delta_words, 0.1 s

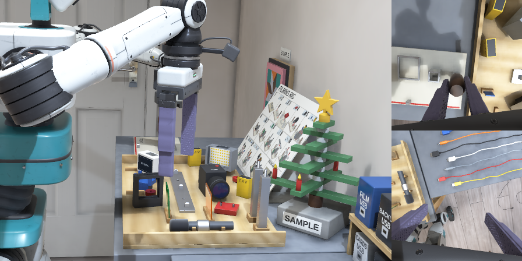R -19 282 947, 0 100 0, -24 0 -97, 128. L -69 459 1746, 0 100 0, 35 0 -94, 33. Base. Camera 535, 1 24 97, 100 -5 0

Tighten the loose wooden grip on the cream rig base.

R right 0 L right 0 cw 17 open 15 B500500500
